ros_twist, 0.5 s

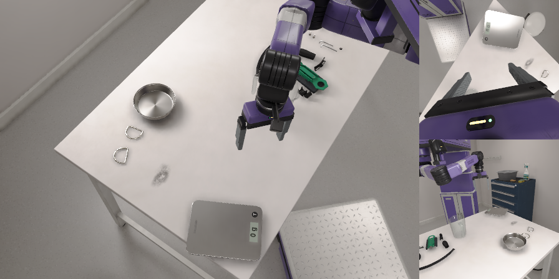R 281 474 297, -4 4 -100, -10 99 5, 102. Camera -210 708 1187, 50 -10 -86, -18 -98 1

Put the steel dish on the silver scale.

twist: {linear: {x: 0.106, y: 0.095, z: -0.071}, angular: {x: 0.26, y: 0.12, z: -0.58}}
gripper: {position: 0.091}
